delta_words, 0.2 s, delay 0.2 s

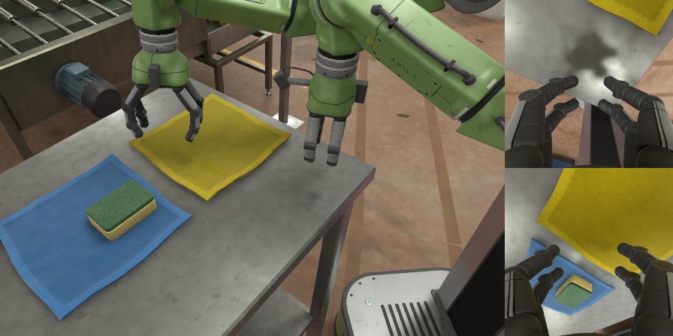R -169 432 560, -8 99 -14, 100 8 -5, 76, tips 18 -46 147, 18 46 147, -18 46 147, -18 -46 147. L 113 433 493, -1 100 -3, 29 3 96, 33, tips 18 27 147, 18 -22 146, -18 -22 146, -18 22 146. Camera 1358, -2 69 72, 100 2 0

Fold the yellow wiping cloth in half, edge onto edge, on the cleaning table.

R right 23 down 3 away 62 tipaway 3 ccw 17 tipleft 1 close 1t500500500i500500500m500500500r500500500 L left 25 down 9 away 49 cw 9 tipleft 1 open 1t500499500i500497501m500497501r500503501
